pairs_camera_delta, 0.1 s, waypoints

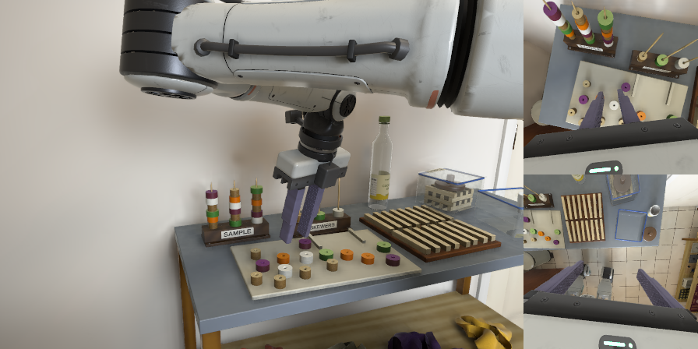R 521 -132 639, 1 97 26, 99 -4 13, 128. L 62 106 697, -17 86 47, 80 -17 58, 33. Base. Camera 343, -1 -96 -26

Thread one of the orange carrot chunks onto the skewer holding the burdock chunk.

R: position x=+1 y=+0 z=+0 rotation rx=+0.1 ry=+0.0 rz=+0.0 | L: position x=-19 y=+6 z=-17 rotation rx=+2.0 ry=-3.4 rz=+1.1 | base forward=+0 left=+0 turn_left=+0.0
